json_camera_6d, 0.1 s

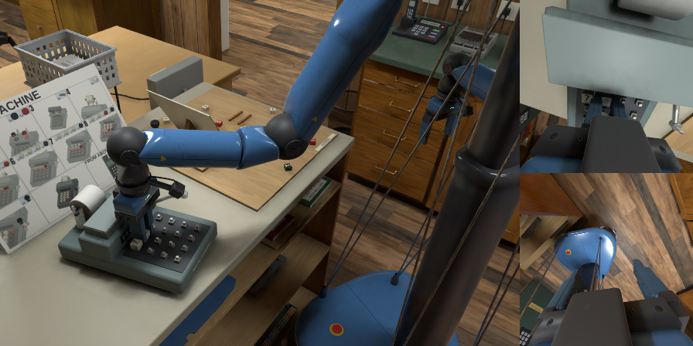R 532 -116 1398, -2 79 62, 88 -27 38, 94. L -251 127 996, -2 79 62, 33 -58 75, 18. Base. Camera 1636, 3 -79 -62
{"right": {"position": [0.532, -0.116, 1.398], "rotation": [-0.466, -0.556, 0.689, 0.885, -0.271, 0.379], "gripper": 0.094}, "left": {"position": [-0.251, 0.127, 0.996], "rotation": [-0.945, -0.219, 0.242, 0.325, -0.577, 0.749], "gripper": 0.018}, "base": [0.000, 0.000, 0.000]}

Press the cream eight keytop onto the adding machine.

{"right": {"position": [0.532, -0.115, 1.398], "rotation": [-0.466, -0.556, 0.689, 0.885, -0.272, 0.379], "gripper": 0.094}, "left": {"position": [-0.251, 0.128, 0.997], "rotation": [-0.945, -0.221, 0.241, 0.326, -0.577, 0.748], "gripper": 0.033}, "base": [0.000, 0.000, 0.000]}
